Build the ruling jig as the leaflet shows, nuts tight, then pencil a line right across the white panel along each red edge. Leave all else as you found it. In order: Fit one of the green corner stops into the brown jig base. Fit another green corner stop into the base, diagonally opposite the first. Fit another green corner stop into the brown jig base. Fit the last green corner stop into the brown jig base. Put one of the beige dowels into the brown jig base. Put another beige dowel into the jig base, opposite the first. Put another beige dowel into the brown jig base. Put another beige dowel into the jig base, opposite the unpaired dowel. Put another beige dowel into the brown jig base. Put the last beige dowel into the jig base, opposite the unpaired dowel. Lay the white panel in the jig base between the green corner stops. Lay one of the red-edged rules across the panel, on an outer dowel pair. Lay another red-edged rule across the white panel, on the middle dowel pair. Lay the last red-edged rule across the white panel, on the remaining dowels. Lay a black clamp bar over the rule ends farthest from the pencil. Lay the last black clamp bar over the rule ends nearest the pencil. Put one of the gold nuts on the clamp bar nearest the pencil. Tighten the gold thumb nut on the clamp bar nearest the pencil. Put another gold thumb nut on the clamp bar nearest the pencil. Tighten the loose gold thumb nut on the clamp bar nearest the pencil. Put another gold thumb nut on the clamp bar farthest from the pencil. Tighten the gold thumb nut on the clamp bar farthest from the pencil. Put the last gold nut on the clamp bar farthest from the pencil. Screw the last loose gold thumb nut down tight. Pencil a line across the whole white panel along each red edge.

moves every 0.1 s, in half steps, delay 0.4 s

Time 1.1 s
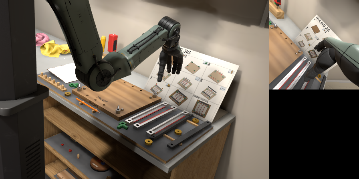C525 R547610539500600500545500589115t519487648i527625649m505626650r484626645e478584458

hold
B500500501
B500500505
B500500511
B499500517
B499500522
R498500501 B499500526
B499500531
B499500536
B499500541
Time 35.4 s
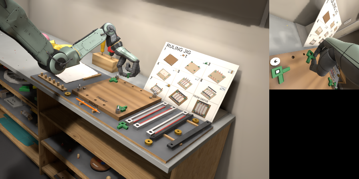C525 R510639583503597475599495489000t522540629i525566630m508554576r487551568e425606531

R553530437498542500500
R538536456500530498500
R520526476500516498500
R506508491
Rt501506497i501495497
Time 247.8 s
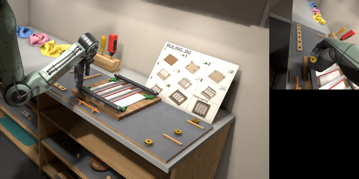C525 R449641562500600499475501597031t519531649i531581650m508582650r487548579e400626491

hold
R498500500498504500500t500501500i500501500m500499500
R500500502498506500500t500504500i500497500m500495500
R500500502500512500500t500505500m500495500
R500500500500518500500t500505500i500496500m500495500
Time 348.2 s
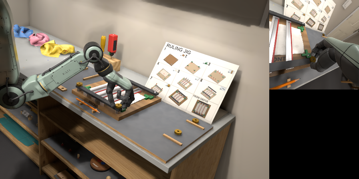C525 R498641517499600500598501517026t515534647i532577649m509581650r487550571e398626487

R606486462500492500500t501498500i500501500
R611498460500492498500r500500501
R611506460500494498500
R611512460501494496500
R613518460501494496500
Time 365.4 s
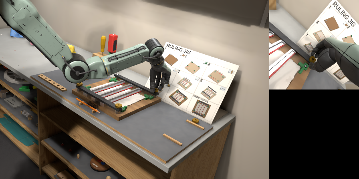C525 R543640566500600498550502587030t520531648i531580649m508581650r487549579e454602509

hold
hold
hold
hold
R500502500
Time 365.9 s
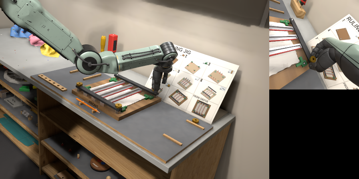C525 R543641566500600499509501600030t520531648i531580649m508581650r487549579e464592509

hold
hold
R500500500500504500500m500499500
R498500500500506500500t500504500i500497500m500496500
R498500500500510500500m500495500
R500498500500518500500t500504500i500497500m500495500
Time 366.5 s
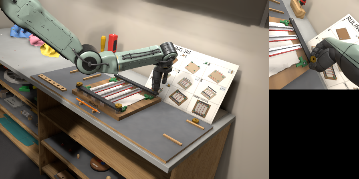C525 R543641566500600499510501600030t520531648i531580649m508581650r487549579e464592509

R500500500500532500500t500504500i500496500m500501500
R498500500498546500500t500503499i499500500m500499499
R498500501498558500500t501506498i499499499m500497498r500500497
R500500502500566498500t502509498i499497499m500493498
R500500502500568498500t502510498i500495499r500500496
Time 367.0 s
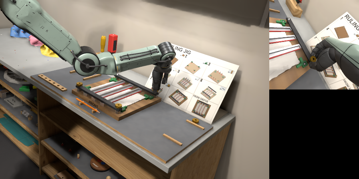C525 R543641566499600499519501598025t520534649i531578650m508578650r487549579e462594509

R500500502499568498500r500500497
R500500502498568500500t502511497i499495499m499493498r500500497
R500500502500570500500t501512497i499495499r500500497
R500500502500570500500r500501497
R500500502498568500500r500501497
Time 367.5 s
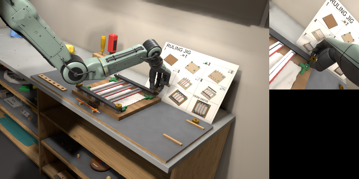C525 R543641566499600499567501574022t519536648i531577649m508577650r487549576e450605509

R500500502498568500500
R500500502498570500500t502512497r500501497
R500500502498572500500
R500500502498574501500
R500500502498574501500r500501498
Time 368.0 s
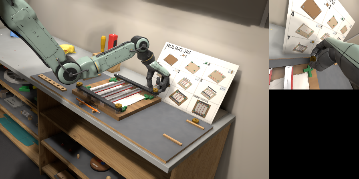C525 R542641567498600501597502524021t519536648i531577650m508576650r487550572e443607515

R500500502498574501500
R500500502498570501500
R500498502498554501500
R500498500498526501500
hold
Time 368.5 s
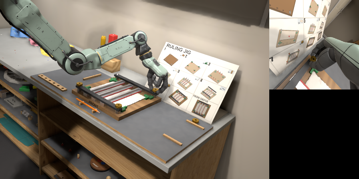C525 R543641567499600502590502457021t519536648i531576650m508576650r487551568e447600527

Rt501510498i499496499m500495498
Rt501508498i499497499
hold
hold
Ri500496499
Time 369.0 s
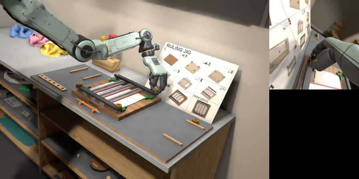C525 R543641567499600501562501422021t520536648i531577650m508576650r487552567e453589534

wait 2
R500498500500496500500t500504499i500498499m500497499
R500498500500488500500t500501500i499500500m500499500
R498496500500470500500t500499500i500501500m500501500
R498494501500454500500
R498496500500440500500t500499500i500501500m500501500
R500496500500430500500t500499500i500501500m500501500
R500498500502426500500t500497500i499502500m500503500
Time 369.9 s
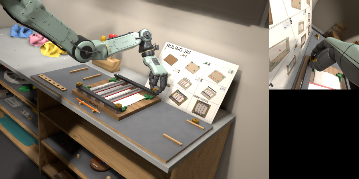C525 R543641567499600501566501424023t520535649i531577650m508577650r487552567e452591534

R500500500502426499500m500503499
R499502498502428499500i500501500
R499502498500430500500r500498505
R500500498500432500500r500498506
R500500498502432500500r500500508
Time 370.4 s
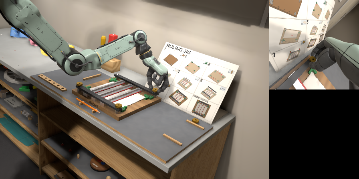C525 R542640567498600500594502466026t520534649i531579650m508579651r487552567e445603523

R500502498501432502500r500499507
R500502498501434502500r500499506
R500500498501434502500
R500502498501432502500
R500502500501430502500
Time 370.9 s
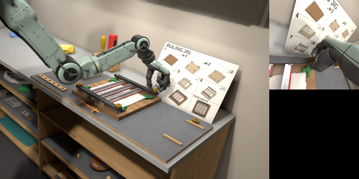C525 R542640567500600499592501539031t520531649i531581650m508582650r487550573e444607513

R500504500501428502500r500500501
R500504498501428502500
R500504498501440502500
R500500500501468502500
R498500500500490502500
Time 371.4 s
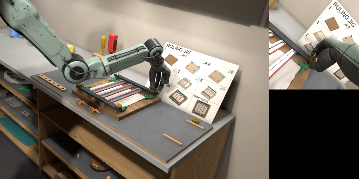C525 R542640566500600498550502587031t520531649i531581650m508582650r487549579e453602509

hold
hold
R500500500500504502500t500503500i500497500m500498500
R500500500500508500500t500505500i500495500m500496500
R500500500500512500500i500495500m500496500
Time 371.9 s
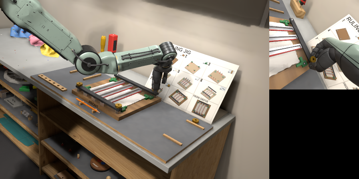C525 R543641566500600499510501600031t520531649i531581650m508582650r487549580e463593509

R500500500500518500500t500504500i500499500m500496500
R500500500500532500500t500502499i500498499m500500499
R498500500500546500500t501507498i499496499m500498499r500500498
R498500500500558500500t502511497i499494498m500496498r500500496
R500500500500566498500t502511497i499494498
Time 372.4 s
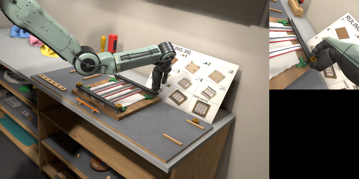C525 R543641566500600498515502599024t520535649i531577650m508579650r487549580e462594509

R500500500500568498500t502511497i499493498m500495498r500500496
R500500502500566500500r500500497
R500500502498568500500m500495499r500500497
R500498500498568500500r500501497
R500498500498568500500
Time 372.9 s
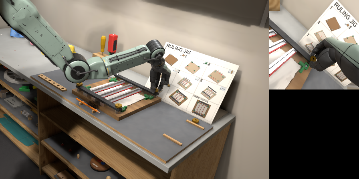C525 R542641566499600499558501582021t519537648i531577650m508578649r487549576e452603509

R500500502498570500500r500501497
R500500502499570498500
R500498500500570498500r500501497
R500500500500570500500
R500500500498572501500
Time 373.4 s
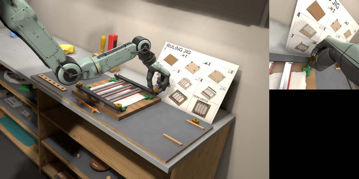C525 R542641566498600500595502530021t520537648i531577650m508577649r487550572e443608514

R500498500498574501500
R500498500498574500500
R500498500498570500500
R500498500500554500500
R500498500500526500500
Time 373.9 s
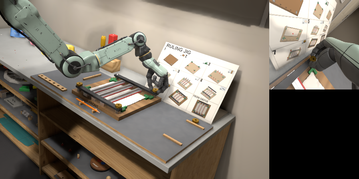C525 R542641567499600501593501464021t520536648i531576650m508577649r487551568e445602524

hold
hold
R500498498500500500500
R500498498500498500500t501506499i499497499m500498499
R498498500500492500500t500501500i500499500m500499500
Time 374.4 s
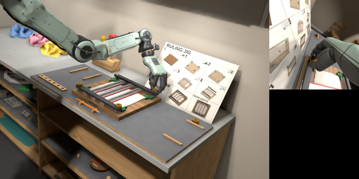C525 R543641567500600501562501422021t520536648i531576650m508577649r487551568e453590534

R498498500500480500500t500499500i500501500m500501500
R500496500500464500500m500501500
R500496500500448500500t499499500i500501500m500502500
R498496500500436500500i500501500
R499498498500428500500t500498500i500502500m500502500
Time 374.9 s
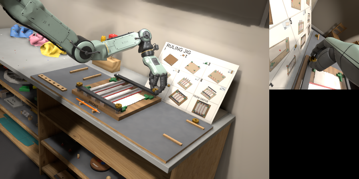C525 R543641567500600501564501423022t520536648i531577650m508577649r487551568e452590534

R499498498502426500500
R500500500502428500500r500500501
R500500500502428500500t500499500i500501500r500498506
R500502498502430500500r500498507
R500500498502432500500r500498507
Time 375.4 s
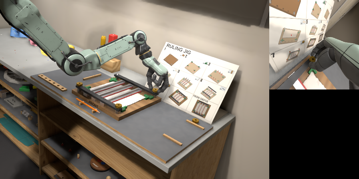C525 R542640567499600500596501472027t520533649i531579650m508580650r487551568e445602524

R500500500502432500500r500499505
R500500500502432500500r500500504
R500500500502432500500
R500502498501432502500
R502502499501430502500r500500501
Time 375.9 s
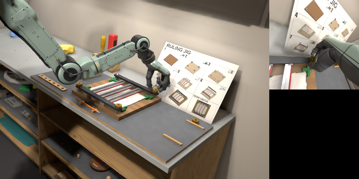C525 R542640566499600499595501531030t520532649i531581650m508581650r487549575e443607514

R502502500501430502500
R500502500501430502500
R500504500501428502500
R500502500501448502500
R500498500
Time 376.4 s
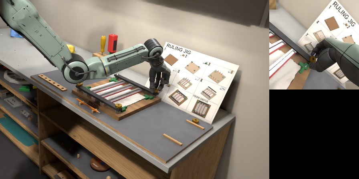C525 R543640566500600498551501586030t520532649i531581650m508581650r487549579e452603509

hold
hold
R500500500500502500500i500499500
R501500502500506500500t499504500i500496500m500496500
R500500502500512502500i500495500m500495500
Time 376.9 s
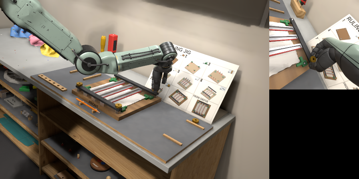C525 R543641566500600499510501600030t520532649i531581650m508581650r487549580e464593509

R500500502500518500500t500505500i500495500m500495500
R500500500500532500500t501502499i499499499m500500499
R498500500500546500500t501507498i499498499m500498499r500500498
R498500500500558500500t502511497i499496499m500496498r500500496
R500500502500566500500t502511497i499495499m500495498
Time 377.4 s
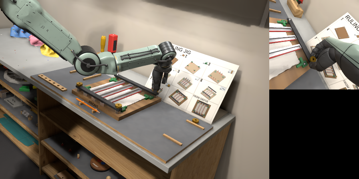C525 R543641566499600499516502599025t519534649i531577650m508578650r487549580e463593509

R500500502500568498500t502511497i499494498m500494498r500500496
R500500502499568498500r500500497
R500498502498568500500r500500497
R500498502498570500500r500501497
R500500502498570500500r500501497
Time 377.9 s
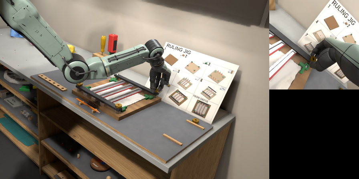C525 R543641566498600499562502578022t519536648i531576650m508577649r487549576e452603509

R500498502498568500500
R500498502498568500500r500501497
R500498502498570500500
R500498502498572500500
R500498502498574500500r500501498
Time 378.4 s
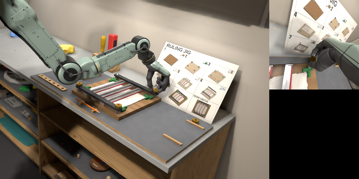C525 R542641567498600500597502524021t519536648i531576649m508577649r487550571e443607514

R500498502498576500500
R500498502498574501500
R500498502498570501500
R500498502498554501500
R500498500498526501500
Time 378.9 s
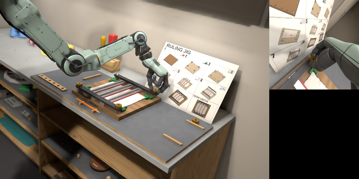C525 R543641567499600502590502457021t519536648i531576649m508577649r487551568e445602524

hold
hold
R500498500500500500500
hold
R498498500500498500500t501506499i500497500m500497499
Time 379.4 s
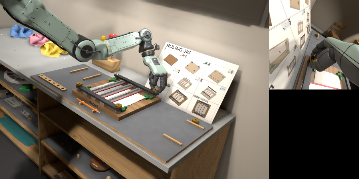C525 R543641567499600501562501422021t519536648i531576649m508577649r487551567e453589534

R498498500500492500500t500501500i500499500m500499500
R500498500500480500500t500499500i500501500m500501500
R500496500500466500500
R500496500500450500500t500499500i500501500m500501500
R498496500500434500500t500499500i500501500m500501500
R498496500500426500500i500501500m500501500
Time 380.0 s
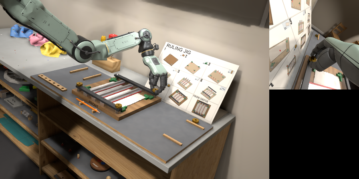C525 R543641567499600501566501425023t519535648i531577650m508577650r487551567e452590534

R498498500502426500500m500501499
R500502498502428500500
R500502498502430500500
R500500498502430500500t500499500r500499501
R500500498502432500500t500498500i500501500m500501501r500498506
